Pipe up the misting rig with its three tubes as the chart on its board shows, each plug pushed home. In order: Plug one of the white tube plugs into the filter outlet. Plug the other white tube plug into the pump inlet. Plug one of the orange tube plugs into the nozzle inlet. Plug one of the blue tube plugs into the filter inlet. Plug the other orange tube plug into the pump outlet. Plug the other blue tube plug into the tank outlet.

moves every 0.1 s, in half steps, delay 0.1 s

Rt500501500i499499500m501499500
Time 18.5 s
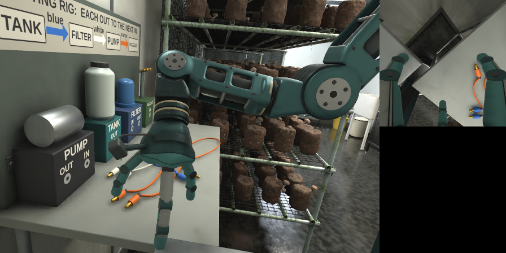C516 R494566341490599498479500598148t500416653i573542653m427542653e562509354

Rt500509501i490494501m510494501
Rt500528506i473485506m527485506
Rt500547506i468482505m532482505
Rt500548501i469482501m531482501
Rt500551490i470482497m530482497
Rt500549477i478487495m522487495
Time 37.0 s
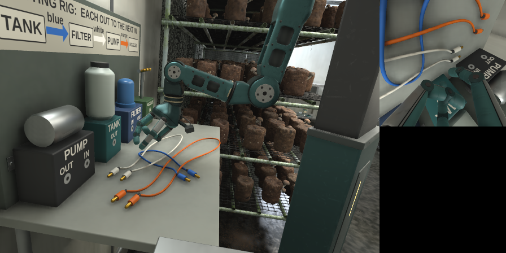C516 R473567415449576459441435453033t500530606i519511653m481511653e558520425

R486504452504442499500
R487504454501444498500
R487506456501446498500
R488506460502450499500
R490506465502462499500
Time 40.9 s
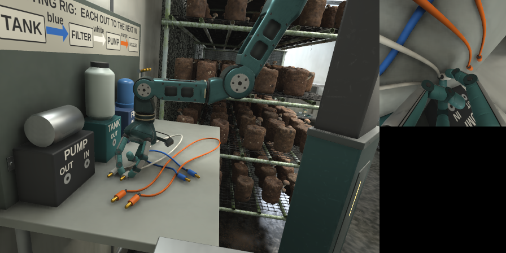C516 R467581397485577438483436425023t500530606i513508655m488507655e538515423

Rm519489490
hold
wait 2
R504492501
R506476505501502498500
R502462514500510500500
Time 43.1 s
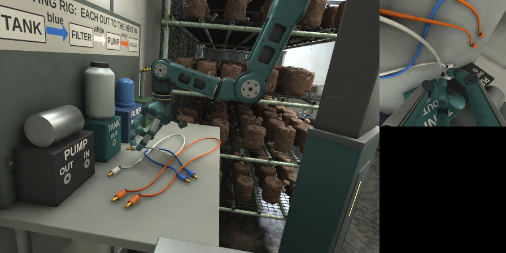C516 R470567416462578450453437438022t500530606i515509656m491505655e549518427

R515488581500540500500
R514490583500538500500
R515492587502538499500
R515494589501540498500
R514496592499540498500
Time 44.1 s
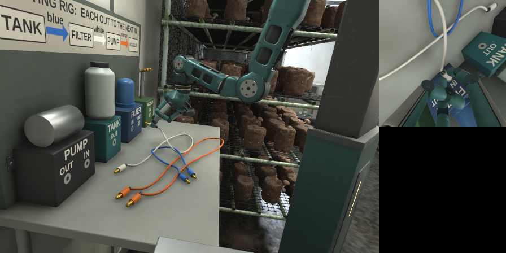C516 R476563464439578487424438483022t500530606i517510656m492504654e553519434

R494500587500536500500
R490500572501530498500
R484500553501520498500
R483500536500512500500
R489500520
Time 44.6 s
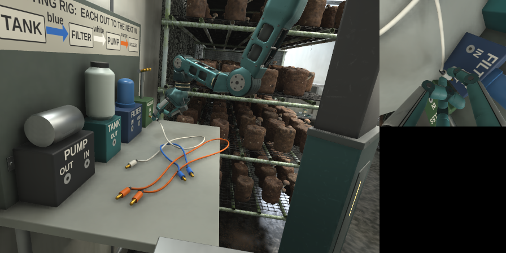C516 R474563485439579504421438505022t500530606i517510656m492504654e547516442

hold
R500498500502500499500
hold
hold
R492512494498492494500
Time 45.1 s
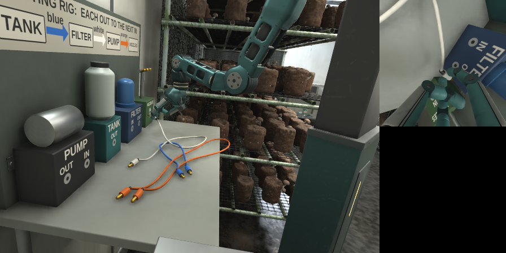C516 R473563487438579506422438507022t500530606i517510656m492504654e546515444

R485522490497484490500
R480526489498480486500
R480524489498480486500
R480520489499484488500
R481514493500488492500
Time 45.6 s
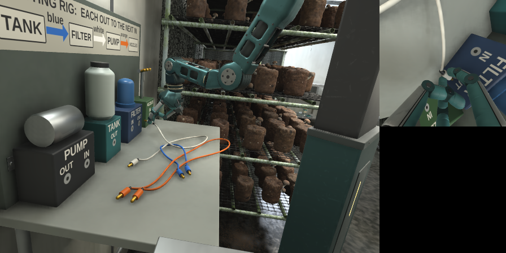C516 R470568485445584497416445498022t500530606i517510656m492504654e540512447

R484508496501492496500
R489504499499496498500
hold
R498500501
hold
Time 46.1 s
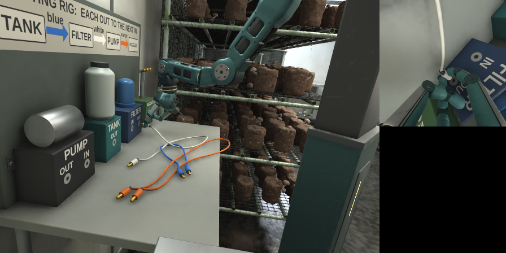C516 R466571484449586494415449493022t500530606i517510656m492504654e535510449

hold
R495496506499492496500
R492494509500486492500
R491492511500486492500
R492496507500490494500
R490498503
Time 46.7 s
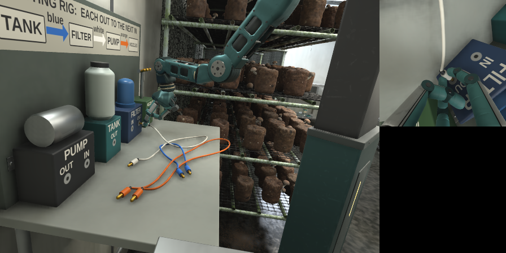C516 R465570485453588490413452487022t500530606i517510656m492504654e531507451

R490500501499498498500
hold
hold
hold
R490498503
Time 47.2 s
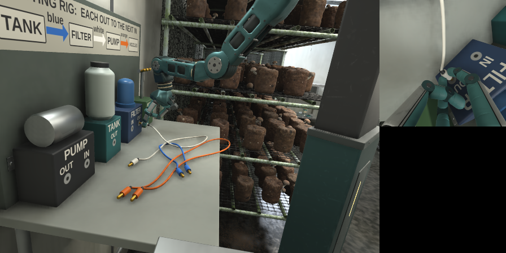C516 R464570485455589488413454485022t500530606i517510656m493504654e529505452

R485496504
R481496506
R478496504
R482498503506504505500
R496502499508508506500
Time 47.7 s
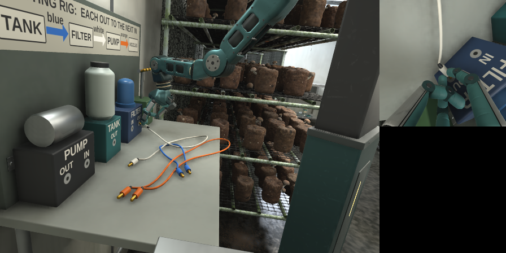C516 R462569486455588488413453485013t500530606i511506654m501499649e526503453

R505504496511514509500
R509502495514516511500
R509504495514516511500
R507504496511512509500
R503504497508508506500
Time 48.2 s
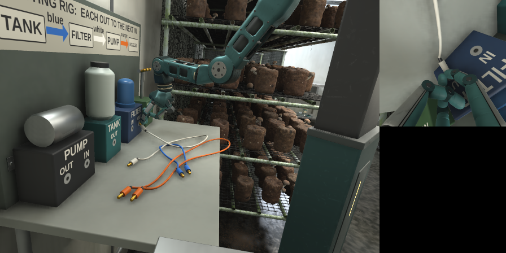C516 R462569486448585502415448489013t500530606i511506654m502499648e533509448

hold
hold
hold
hold
hold
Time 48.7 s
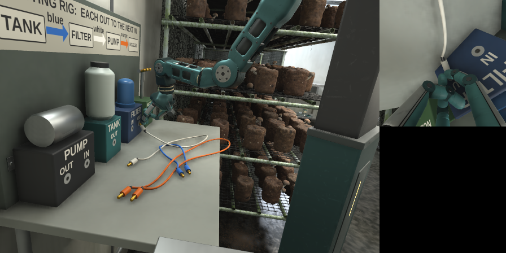C516 R462569486446584507416447490013t500530606i511506654m502499648e535511445

hold
hold
hold
hold
hold
hold
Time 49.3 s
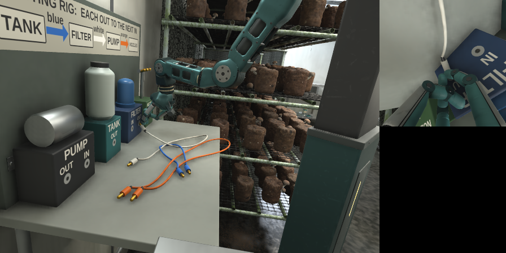C516 R462569486446584507416447490013t500530606i511506654m502499648e535511445

hold
hold
hold
hold
hold
Ri505503498m488507504
